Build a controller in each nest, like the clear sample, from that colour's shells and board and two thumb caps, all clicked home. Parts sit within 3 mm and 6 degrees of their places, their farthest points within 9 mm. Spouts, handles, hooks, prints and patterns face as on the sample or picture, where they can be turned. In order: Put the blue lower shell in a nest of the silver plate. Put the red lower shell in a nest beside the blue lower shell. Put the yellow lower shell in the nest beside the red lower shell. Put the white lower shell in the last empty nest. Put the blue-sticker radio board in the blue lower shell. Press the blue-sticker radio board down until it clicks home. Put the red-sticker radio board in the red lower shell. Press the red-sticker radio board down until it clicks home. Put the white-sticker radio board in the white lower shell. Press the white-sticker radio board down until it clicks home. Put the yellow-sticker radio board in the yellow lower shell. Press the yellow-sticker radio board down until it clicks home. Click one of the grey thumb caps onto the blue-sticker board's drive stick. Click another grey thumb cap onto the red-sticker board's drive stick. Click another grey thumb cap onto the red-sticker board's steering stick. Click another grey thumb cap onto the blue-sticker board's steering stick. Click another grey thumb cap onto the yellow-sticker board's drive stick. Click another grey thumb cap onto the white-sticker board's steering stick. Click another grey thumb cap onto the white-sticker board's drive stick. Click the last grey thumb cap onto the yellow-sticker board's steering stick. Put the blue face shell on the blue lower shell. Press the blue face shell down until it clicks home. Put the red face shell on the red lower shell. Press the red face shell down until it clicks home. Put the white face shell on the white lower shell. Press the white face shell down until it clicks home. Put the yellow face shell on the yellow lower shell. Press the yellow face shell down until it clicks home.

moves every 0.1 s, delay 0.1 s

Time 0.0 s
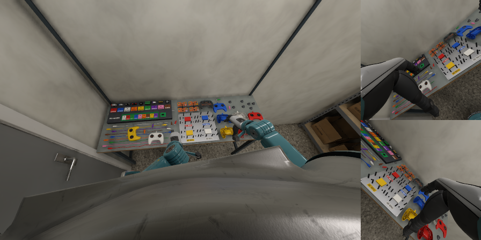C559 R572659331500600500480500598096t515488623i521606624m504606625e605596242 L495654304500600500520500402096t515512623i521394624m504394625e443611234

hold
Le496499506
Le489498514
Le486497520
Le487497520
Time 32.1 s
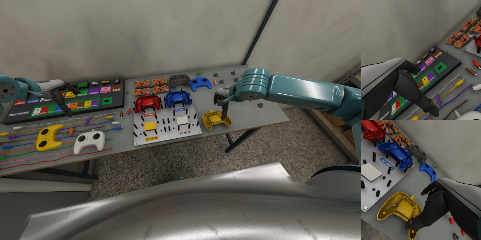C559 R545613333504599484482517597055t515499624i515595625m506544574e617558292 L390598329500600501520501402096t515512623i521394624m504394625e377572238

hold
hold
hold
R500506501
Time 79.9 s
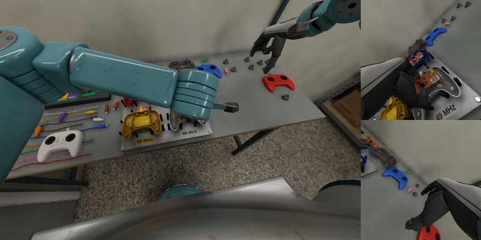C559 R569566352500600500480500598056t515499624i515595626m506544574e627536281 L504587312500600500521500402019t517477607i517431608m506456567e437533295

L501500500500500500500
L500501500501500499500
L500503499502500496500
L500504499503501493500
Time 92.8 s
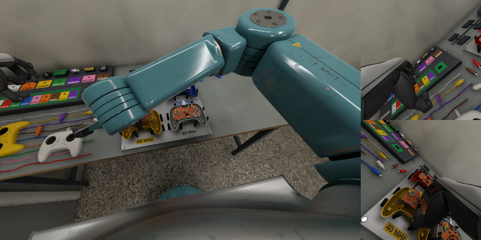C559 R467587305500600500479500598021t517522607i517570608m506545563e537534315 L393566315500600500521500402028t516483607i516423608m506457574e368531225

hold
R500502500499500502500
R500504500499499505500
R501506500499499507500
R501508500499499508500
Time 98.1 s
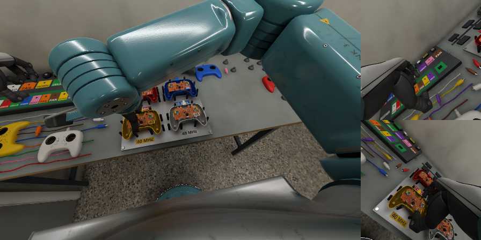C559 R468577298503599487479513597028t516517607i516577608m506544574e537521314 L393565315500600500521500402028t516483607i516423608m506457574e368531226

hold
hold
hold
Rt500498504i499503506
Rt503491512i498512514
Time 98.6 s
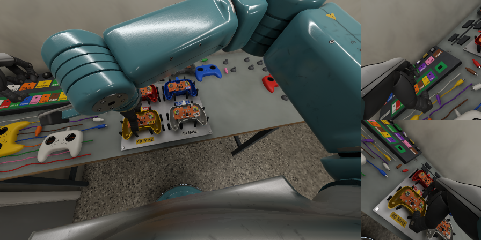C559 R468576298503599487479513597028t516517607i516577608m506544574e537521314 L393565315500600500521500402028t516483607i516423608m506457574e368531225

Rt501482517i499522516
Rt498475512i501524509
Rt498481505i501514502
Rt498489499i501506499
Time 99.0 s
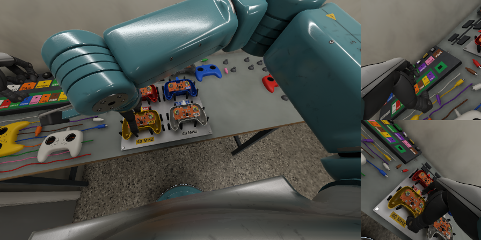C559 R468576298503599487479513597064t516495624i515603624m506544574e537521314 L393565315500600500521500402028t516483607i516423608m506457574e368531225

Rt499496499
hold
hold
R507500506t500507501i500497501
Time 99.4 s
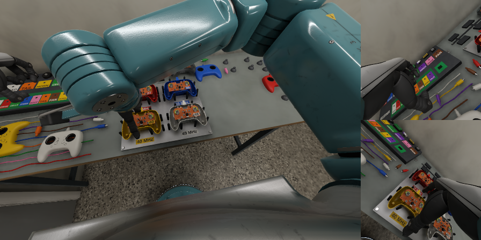C559 R468576298503599487479513597072t515488623i515606624m506544574e537521314 L393565314500600500521500402028t516483607i516423608m506457574e368531225

R515500513t500512502i500492502
R526500522501500500500t500512501i500489502
R534500529t500512500i500486501
R539501533501500500500t500510500i500488500
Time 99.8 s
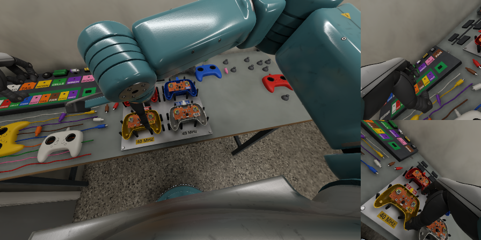C559 R478576307503599488479512597052t515502625i515594626m506544574e550522317 L393565315500600500521500402028t516483607i516423608m506457574e368531225

R541501535501500500500t500511500i500490500e551499502
R542500536502500500500t500513500i500490500
R543499536t500512500i500489500
R543500535502501500500t500510500i500489500
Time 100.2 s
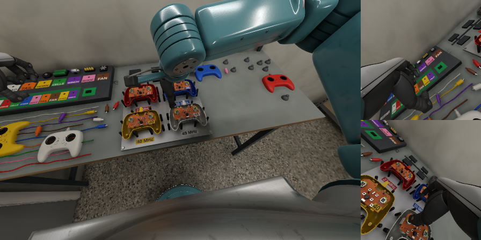C559 R496576323502599490479510597031t515516625i515580626m506544574e572523318 L393565315500600500521500402028t516483607i516423608m506457574e368531225

R542501536t500509500i500488500
R542501536502500500500t500508500i500494500
R542500536502500501500t500503500i500494500e541505484
R542500535502500501500t500500499i500497499e538503482
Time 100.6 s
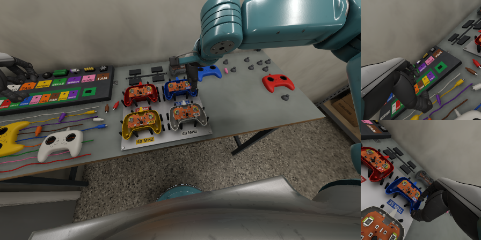C559 R514577338502600492480508598017t515525625i515570626m506544574e592526312 L393565314500600500521500402028t516483607i516423608m506457574e368531225

R542499536502500500500t500504499i500493499e534504482
R542500536502500500500t500502500i500498500e529505483
R542501536502500500500t500502500i500497500
R542500536502500500500t500506499i500494499m500500498
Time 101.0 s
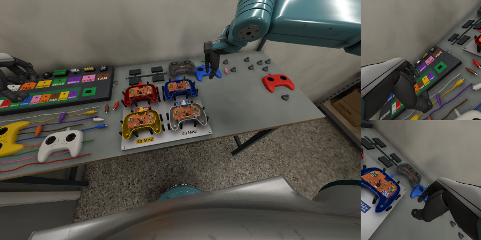C559 R532577354501600495479505598013t515527624i516566625m506544574e605528305 L393565314500600500521500402028t516483607i516423608m506457574e368531225

R542499535502500500500t499500500i500501500m500500501
R542500535502500500500t500499500m500500501
R542501536502501501500e510501491
R542501536502501501500
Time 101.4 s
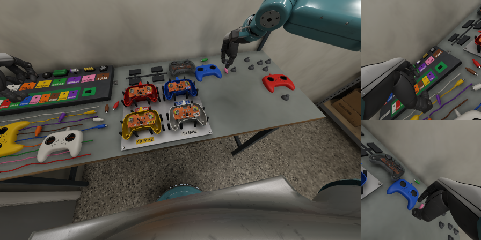C559 R549577370500600497480503598013t515527624i516566625m506544574e611530300 L393565314500600500521500402028t516483607i516423608m506457574e368531225

R541502535503500500500
R537511530
R530519525
R517522515501500500500
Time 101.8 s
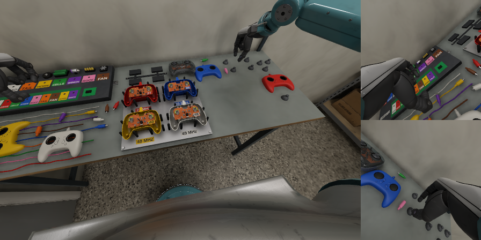C559 R565581383500600499480501598013t515527624i516566625m506544574e611533300 L393566315500600500521500402028t516483607i516423608m506457574e368531225

R506520506
R501512501
hold
hold
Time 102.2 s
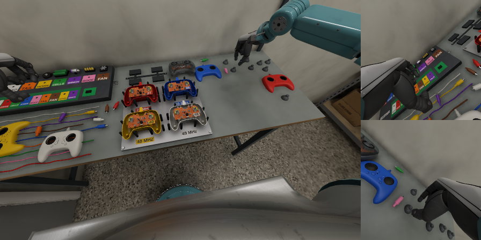C559 R567587385500600500479500598013t515527624i516566625m506544574e611535300 L393566315500600500521500402028t516483607i516423608m506457574e368531225

hold
R500506500
R500511501
R500516502
R500518502
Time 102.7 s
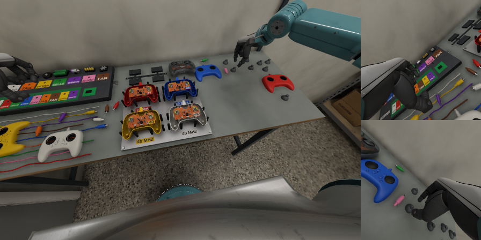C559 R567590385500600500479500598013t515527624i516566625m506544574e611537300 L393566315500600500521500402028t516483607i516423608m506457574e368531225

R500516500
R500511500
hold
R500502500
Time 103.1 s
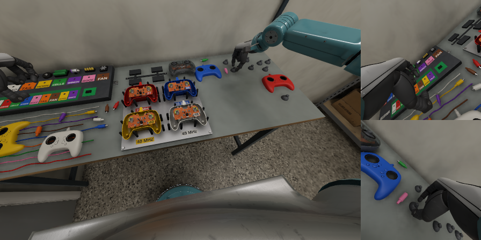C559 R567596385500600500479500598013t515527624i516566625m506544574e611539301 L393566315500600500521500402028t516483607i516423608m506457574e368531225

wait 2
Rt500502500i499498500
Rt500504500i500495500
Ri500495500
Rt500504500i500495500
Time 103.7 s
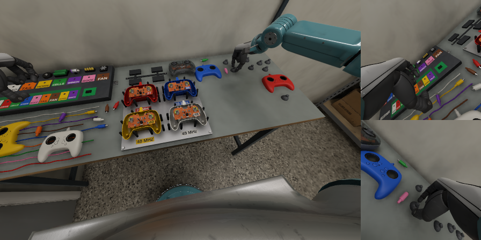C559 R567596385500600500479500598009t515529624i515564626m506544574e611539301 L393566315500600500521500402028t516483607i516423608m506457574e368531225

Rt500503500i500495500
Rt500503500i501495500
Rt500503500i501494500
Rt500504500
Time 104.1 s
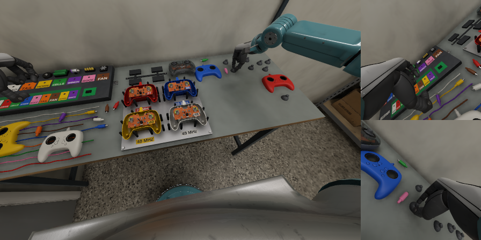C559 R567596385500600500480500598004t515532624i516559626m506544574e611539301 L393566315500600500521500402028t516483607i516423608m506457574e368531225

Rt500502499i500496498m500500499
Rt500504499i500495498m500500497
R500499500
R500493500t501507499i501495499m500500497
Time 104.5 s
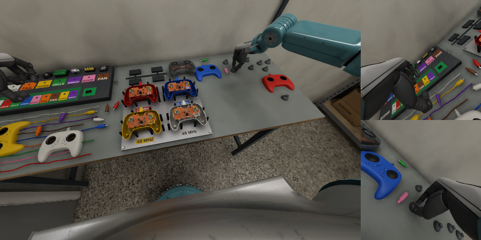C559 R567596385500600500480500598002t515533624i516556625m506544572e611539301 L393566315500600500521500402028t516483607i516423608m506457574e368531225

R499485500m500500497e500491501
R499472500m500500497
R497463499
R489462494t500505498i501494498m500500497
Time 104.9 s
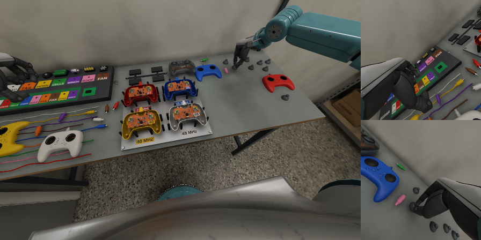C559 R566587385500600500480500598001t516534625i516556626m506544569e611534300 L393565314500600500521500402028t516483607i516423608m506457574e368531225

R478467488
R466477483
R457486479
R453494476e488491509
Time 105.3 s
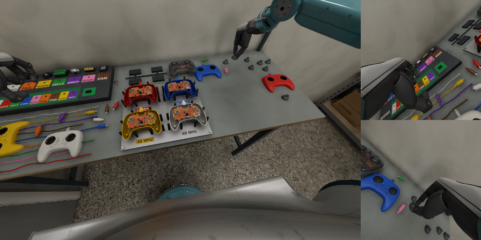C559 R555575379500600500480500598001t515534624i516556626m506544567e609530302 L393565315500600500521500402028t516483607i516423608m506457574e368531225

R452497475
R452498475500500500500
R452499476
R452498476
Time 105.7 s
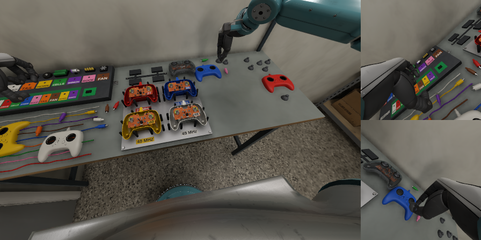C559 R538573370500600500480500598001t515534624i516556626m506544567e604528305 L393566315500600500521500402028t516483607i516423608m506457574e368531226

R452498476e471492516
R452498475e470491515
R452498476e466493515
R452499476e463495514
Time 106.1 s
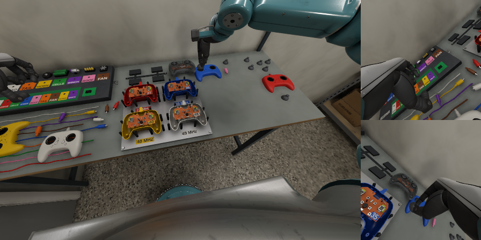C559 R515572358500600500480500598001t515534624i516556626m506544567e589525313 L393565315500600500521500402028t516483607i516423608m506457574e368531225

R453500476e462495512
R456504477t502505499
R461508480
R474513487
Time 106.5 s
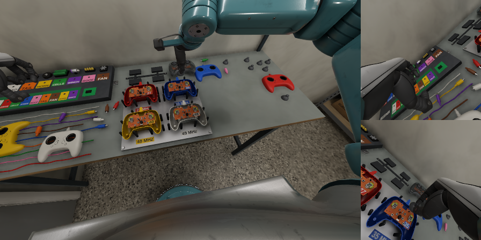C559 R495573348500600500480500598001t516534624i516556626m506544567e572524318 L393566315500600500521500402028t516483607i516423608m506457574e368531225

R487515493
R496510498
hold
R500500500
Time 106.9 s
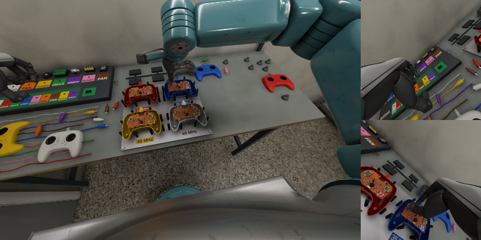C559 R490578345500600500480500598001t516534624i516556626m506544567e569526318 L393566315500600500521500402028t516483607i516423608m506457574e368531225

hold
R501501500
R501505501
R502510501
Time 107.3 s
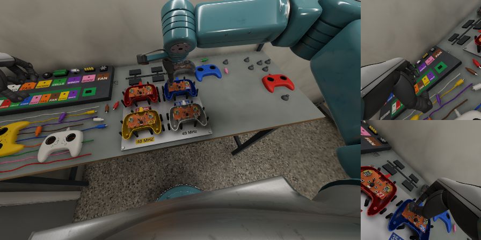C559 R490578345500600500480500598001t516534624i516556626m506544567e569527318 L393566315500600500521500402028t516483607i516423608m506457574e368531225

R501511501
R500509501
R500509500
R500510500
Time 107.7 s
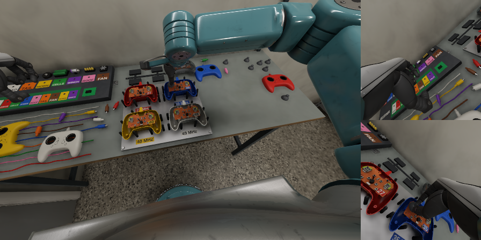C559 R491583345500600500480500598001t516534624i516556626m506544567e569529319 L393566315500600500521500402028t516483607i516423608m506457574e368531225

R501511500e499502500
R501514500
R501514499
R501512499t500505499
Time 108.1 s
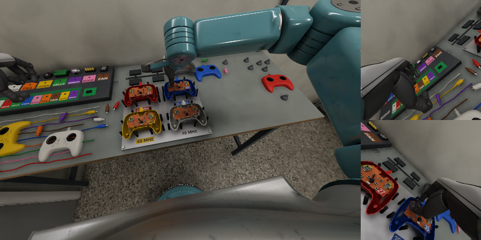C559 R490584346499600501480499598001t516534624i516555625m506544567e569530319 L393566315500600500521500402028t516483607i516423608m506457574e367532226

R501508499
R501505499
R501503500
R500502500
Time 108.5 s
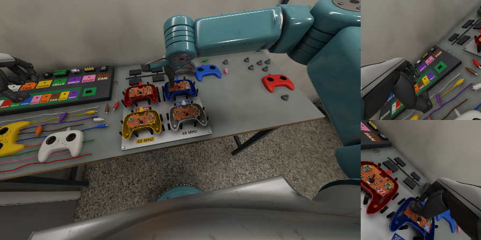C559 R491583346500600500480500598001t516533624i517555625m506544567e569529319 L393566315500600500521500402028t516483607i516423608m506457574e368531226

R500501500
hold
hold
Rt500503499i500497499 L493500499
R501500499t500500499i500499500 L486500497
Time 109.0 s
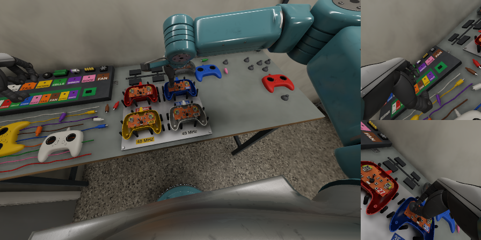C559 R490583346500600500480500598001t516533624i516555625m506544567e569529319 L392566314500600500521500402028t516483607i516423608m506457574e367532225

Rt500499500i500501500 L483501496
R500498500t500498500i500502500 L484501497
R500491500t500497500i500502499 L490500499
R501484501t500497500i500503500
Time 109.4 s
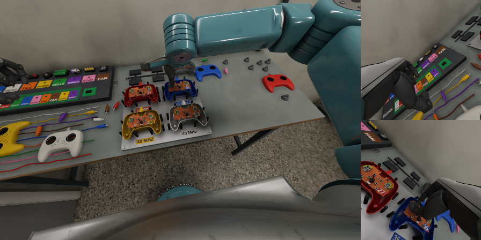C559 R491583345500600500480500598004t516532624i516557626m506544567e569529319 L386566313500600500521500402028t516483607i516423608m506457574e367532222

R506479504t500494500i499509500m500500502
R512478509t500496500
R523484518t500498500m500500502
R533492526i499503500m500500502e527497494
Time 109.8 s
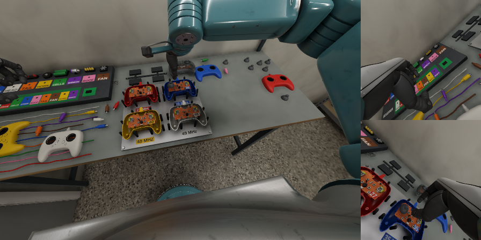C559 R496574350500600500480500598013t516527624i516565625m506544568e575525318 L385566313500600500521500402028t516483607i516423608m506457574e367532222

R539498531m500500502e532500492
R541501532m500500502e531503491
R541503532m500500502e528506491
R541504532m500500502e525506491
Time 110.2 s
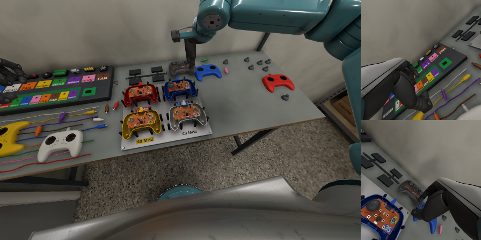C559 R513573363500600500480500598014t516527624i515567625m506544571e587526314 L385566313500600500521500402028t516483607i516423608m506457574e367532222

R542504532m500500502e522506491
R542503532m500500502e518505492
R541502532m500500502e515505493 L500500499
R541504532e512505494
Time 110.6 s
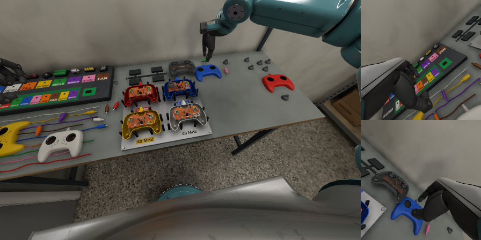C559 R530574377500600500479500598014t516527624i515567625m507543573e595528311 L385566313500600500521500402028t516483607i516423608m506457574e367532222

R541504532
R541503532
R542504532
R540507531
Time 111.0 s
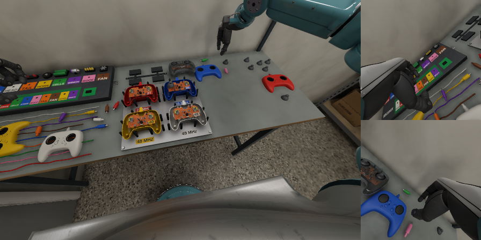C559 R548576391500600499480501598014t516527624i515567625m507543574e598531310 L385566313500600500521500402028t516483607i516423608m506457574e367532221

R534514526
R527521521
R516523512
R505519505
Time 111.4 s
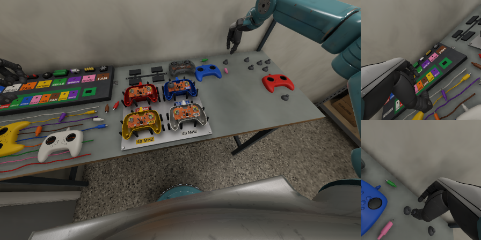C559 R559584400500600499480501598014t516527624i515567625m507543574e596535311 L385566313500600500521500402028t516483607i516423608m506457574e367532221

R500511501
hold
hold
hold
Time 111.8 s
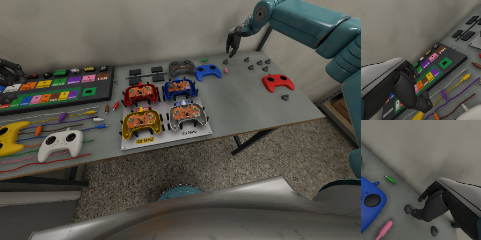C559 R559587400500600500480500598014t516527624i515567625m507543574e595537311 L385566313500600500521500402028t516483607i516423608m506457574e367532221

R500505500
R500510501e499501501
R500516502e498503501
R500517502
R500516500
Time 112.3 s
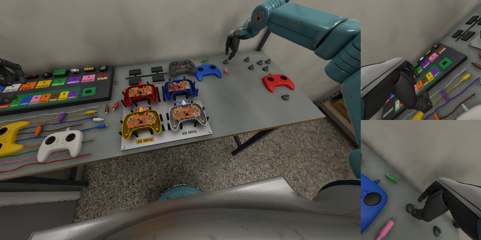C559 R559591401500600500480500598014t516527624i515567625m507543574e595538311 L385565313500600500521500402028t516483607i516423608m506457574e367532221

R500511500
hold
hold
hold
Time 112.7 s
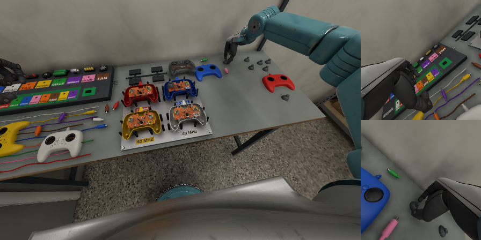C559 R560595401500600500480500598014t516527624i515567625m507543574e595540311 L385565313500600500521500402028t516483607i516423608m506457574e367532221

hold
Rt499502500i500497500
Rt499505500i500495500
hold
Rt500504500i500494500
Rt501504500i501495500
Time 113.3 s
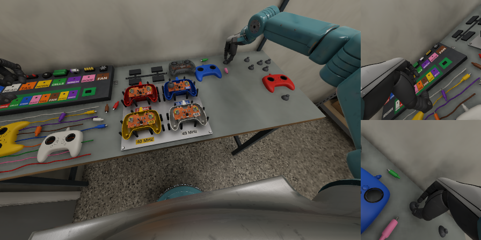C559 R559595401500600500480500598008t515530624i515563626m507543574e594539311 L385565313500600500521500402028t516483607i516423608m506457574e367532221

Rt500504500i501494500
Rt500504500i501494500
Rt500502500i500498500
Rt500503499i500496498
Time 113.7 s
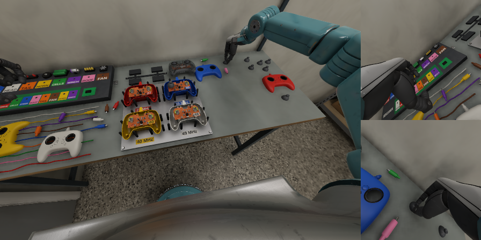C559 R559595401500600500480500598002t515534625i516558626m507543574e595539311 L385565313500600500521500402028t516483607i516423608m506457574e367532221

R500501500t501505498i501495498m500500497
R500500500t501507498i501493498
R500493500m500500497
R500484500m500500497
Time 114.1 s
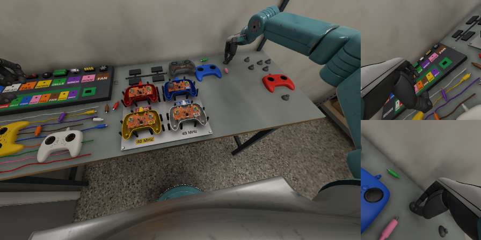C559 R560595401500600500480500598000t515535624i516557626m507544571e595539311 L385565313500600500521500402028t516483607i516423608m506457574e367532221

R499471500t500505499m500500497
R497462498i501495498m500500497
R488462493t501504499i501496499
R477468486
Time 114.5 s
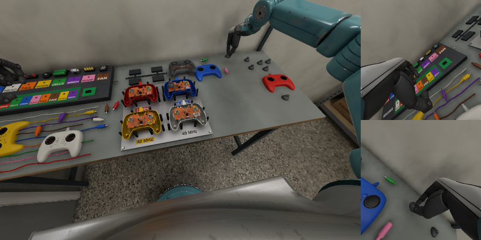C559 R558582400500600500480500598001t515534624i516556626m507544568e595533311 L385565313500600500521500402028t516483607i516423608m506457574e367532221

R465479479e501485498
R457488475t500505499e498489500
R452494473e494492502
R452498473e490494504
